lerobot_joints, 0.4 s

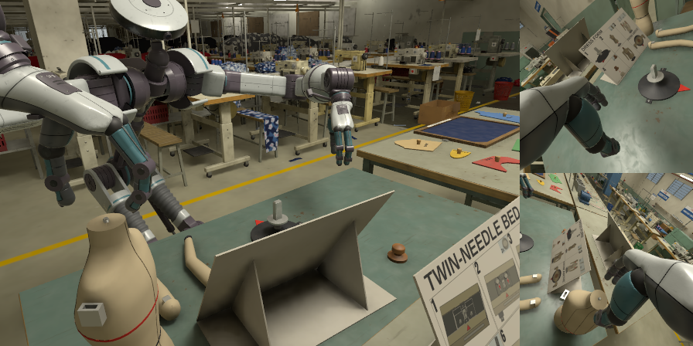R joints 129 76 -72 77 104 -81 -27, 727 -628 399, -1 0 -100, 87 50 0, 77, tips 21 9 153, 30 106 155, 5 106 154. L joints 106 55 -66 106 87 -65 -8, 748 187 206, 0 1 -100, -58 81 0, 84, tips 21 -5 153, 30 -110 155, 6 -110 154. Torso joints 336. Base. Camera 1141 -865 593, -52 77 -38, 84 54 -3
{"right_j1.pos": 129.4, "right_j2.pos": 76.3, "right_j3.pos": -71.7, "right_j4.pos": 76.9, "right_j5.pos": 103.6, "right_j6.pos": -81.4, "right_j7.pos": -27.4, "right_grip.pos": 65, "right_thumb_x.pos": 21.2, "right_thumb_y.pos": 9.0, "right_thumb_z.pos": 153.2, "right_index_x.pos": 30.0, "right_index_y.pos": 106.4, "right_index_z.pos": 154.8, "right_middle_x.pos": 5.3, "right_middle_y.pos": 106.4, "right_middle_z.pos": 154.3, "left_j1.pos": 105.7, "left_j2.pos": 55.4, "left_j3.pos": -65.7, "left_j4.pos": 105.7, "left_j5.pos": 87.1, "left_j6.pos": -65.1, "left_j7.pos": -7.6, "left_grip.pos": 71, "left_thumb_x.pos": 21.2, "left_thumb_y.pos": -5.5, "left_thumb_z.pos": 153.1, "left_index_x.pos": 29.7, "left_index_y.pos": -110.0, "left_index_z.pos": 154.9, "left_middle_x.pos": 6.0, "left_middle_y.pos": -109.9, "left_middle_z.pos": 154.5, "t1.pos": 336.5, "forward.pos": 0.0, "left.pos": 0.0, "turn_left.pos": 0.0}

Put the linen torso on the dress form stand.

{"right_j1.pos": 128.9, "right_j2.pos": 76.5, "right_j3.pos": -71.8, "right_j4.pos": 77.3, "right_j5.pos": 103.5, "right_j6.pos": -80.7, "right_j7.pos": -27.3, "right_grip.pos": 62, "right_thumb_x.pos": 21.2, "right_thumb_y.pos": 12.0, "right_thumb_z.pos": 153.2, "right_index_x.pos": 30.0, "right_index_y.pos": 104.4, "right_index_z.pos": 154.8, "right_middle_x.pos": 5.4, "right_middle_y.pos": 104.4, "right_middle_z.pos": 154.2, "left_j1.pos": 105.7, "left_j2.pos": 55.4, "left_j3.pos": -65.7, "left_j4.pos": 105.7, "left_j5.pos": 87.1, "left_j6.pos": -65.1, "left_j7.pos": -7.6, "left_grip.pos": 70, "left_thumb_x.pos": 21.5, "left_thumb_y.pos": -6.0, "left_thumb_z.pos": 152.8, "left_index_x.pos": 29.7, "left_index_y.pos": -110.3, "left_index_z.pos": 154.1, "left_middle_x.pos": 6.0, "left_middle_y.pos": -110.8, "left_middle_z.pos": 154.5, "t1.pos": 336.5, "forward.pos": -0.1, "left.pos": 0.1, "turn_left.pos": 0.0}
